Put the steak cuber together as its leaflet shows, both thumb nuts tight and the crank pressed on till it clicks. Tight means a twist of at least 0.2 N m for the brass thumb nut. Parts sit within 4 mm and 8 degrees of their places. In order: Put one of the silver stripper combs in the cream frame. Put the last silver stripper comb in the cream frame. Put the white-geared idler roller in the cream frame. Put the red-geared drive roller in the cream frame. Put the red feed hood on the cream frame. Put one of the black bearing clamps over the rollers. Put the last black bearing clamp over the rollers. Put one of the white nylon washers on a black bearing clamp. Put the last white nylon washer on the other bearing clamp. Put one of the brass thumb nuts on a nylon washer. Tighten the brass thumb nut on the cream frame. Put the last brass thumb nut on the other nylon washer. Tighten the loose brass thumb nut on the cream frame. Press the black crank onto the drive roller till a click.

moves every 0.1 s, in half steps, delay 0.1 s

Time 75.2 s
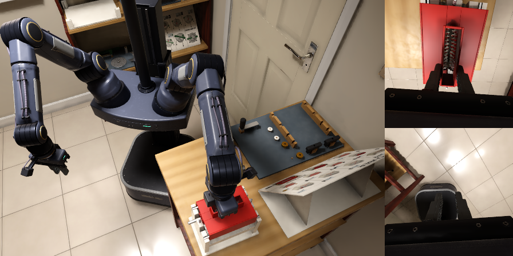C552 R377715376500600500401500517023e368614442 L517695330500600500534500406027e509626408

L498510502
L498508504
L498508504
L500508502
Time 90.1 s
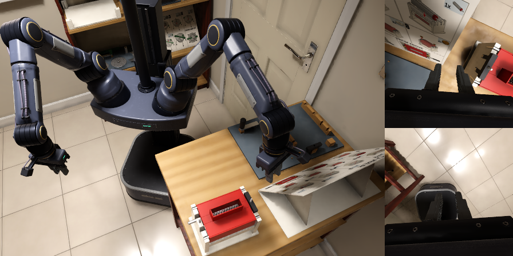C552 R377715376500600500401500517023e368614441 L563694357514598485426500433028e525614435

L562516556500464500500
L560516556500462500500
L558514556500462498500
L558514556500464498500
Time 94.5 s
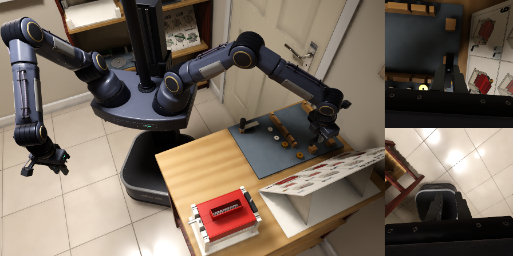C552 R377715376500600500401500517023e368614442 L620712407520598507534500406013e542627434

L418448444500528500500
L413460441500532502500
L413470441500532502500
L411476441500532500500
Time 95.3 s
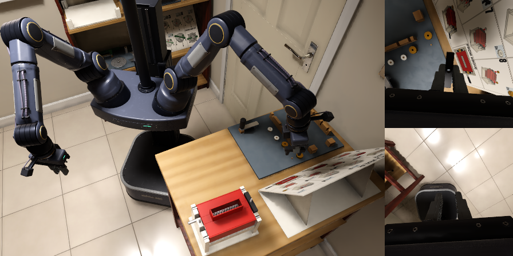C552 R377715376500600500401500517023e368614442 L585696382521598498489501401013e525612440

L407478437498536502500
L409478437500536502500
L411478439500536500500
L409478439500536500500
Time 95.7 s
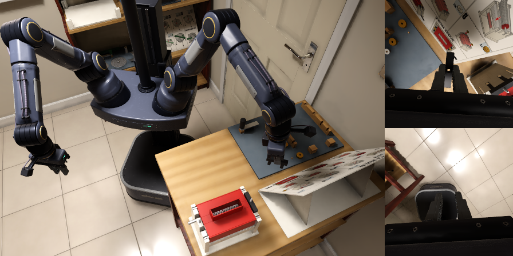C552 R377715376500600500401500517023e368614442 L566692369519598493464500407013e521610440

L408478441500536500500e498504484
L409478439500536500500
L411478439500536500500
L409478439498536502500
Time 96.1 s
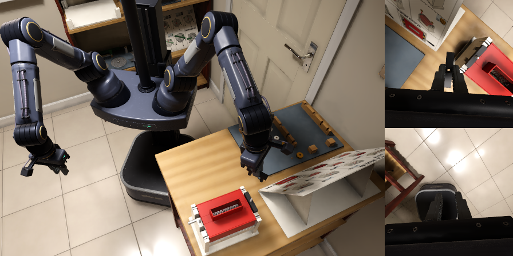C552 R377715376500600500401500517023e368614442 L547688355517598488440501420013e520611437

L410478441498534500500
L409478439498534500500
L407478439500534500500
L410482441500534500500
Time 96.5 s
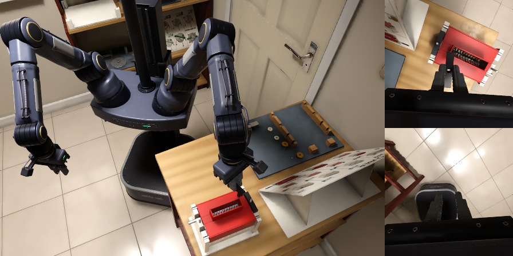C552 R377715376500600500401500517023e368614442 L528683341513598484421500438013e517613429

L407492439500534500500
L412506443500532500500
L433536455498524500500
L457562472498514500500
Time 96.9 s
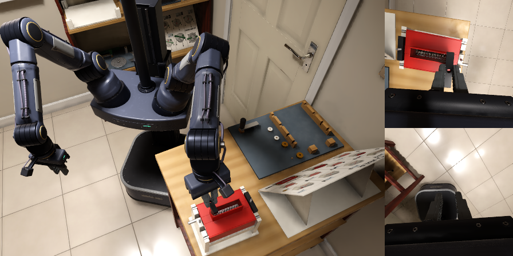C552 R377715376500600500401500517023e368614442 L508682328509598482409501459013e512619417

L481566490
L494554499
L500530502
hold
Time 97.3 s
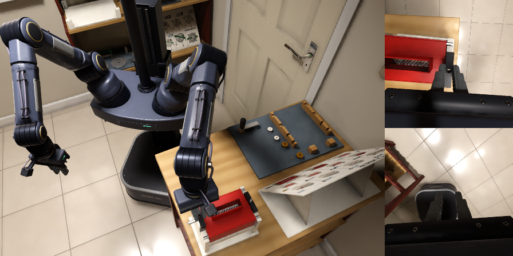C552 R377715376500600500401500517023e368614442 L503695324508598481406500465013e511622412

L500498504
hold
hold
L498502502
L498508502500502500500
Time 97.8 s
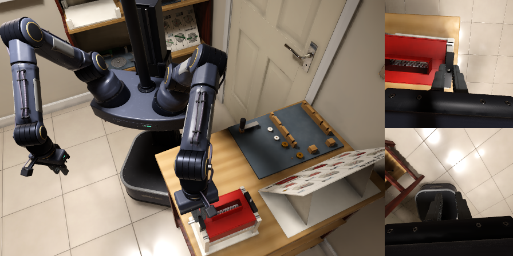C552 R377715376500600500401500517023e368614442 L503696324507598481406500465013e511622412

L500510502
L500510502
L500510502
L500510504
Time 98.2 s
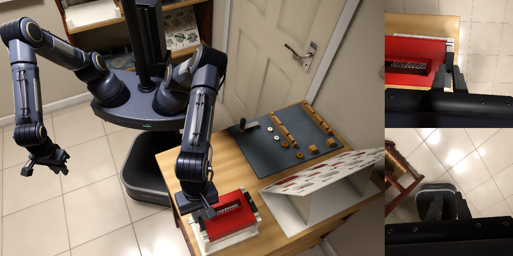C552 R377715376500600500401500517023e368614442 L503698324507598481406500466013e511623411

L500508504
L500508502
L498510502
L498510502
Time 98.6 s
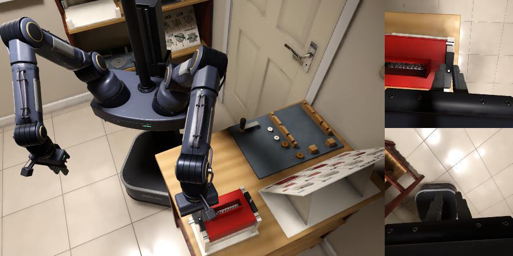C552 R377715376500600500401500517023e368614442 L503701324507598481406500466013e511623411

L500508502
L500508502
L500510502
L498510502
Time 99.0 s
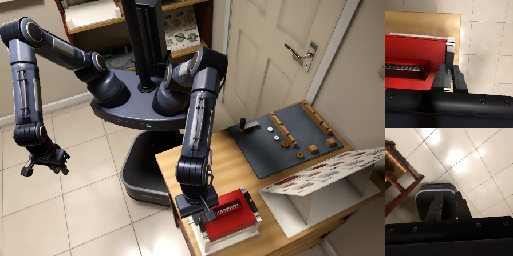C552 R377715376500600500401500517023e368614442 L503703324507598481406500466013e511624410

hold
hold
L500500502500500500511
hold
hold
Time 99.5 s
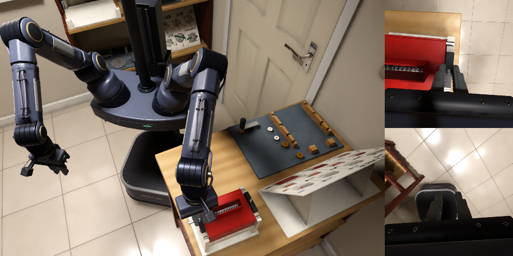C552 R377715376500600500401500517023e368614442 L503705324507598481406500466013e511624410

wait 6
L500500504
hold
hold
L500468502
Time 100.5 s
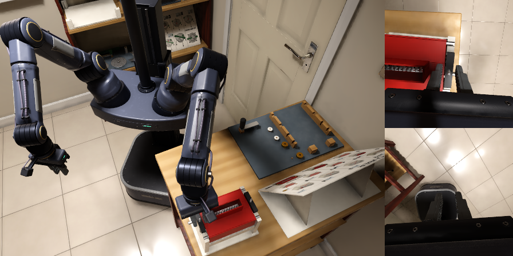C552 R377715376500600500401500517023e368614442 L503705324507598481406500466024e512624410

L501436506
L508414517
L522416534502500502510
L542446560
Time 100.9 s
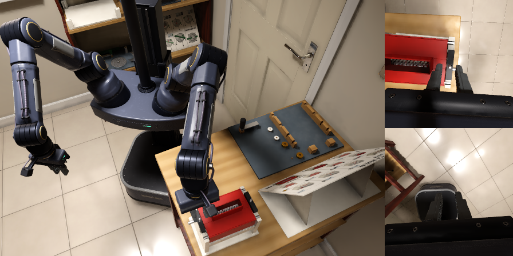C552 R377715376500600500401500517023e368614442 L504694326507598481406500466024e511621413

L559488582504500502500e535468567
L564516592504500502500
L564528592506500501500
L560532590506500501500
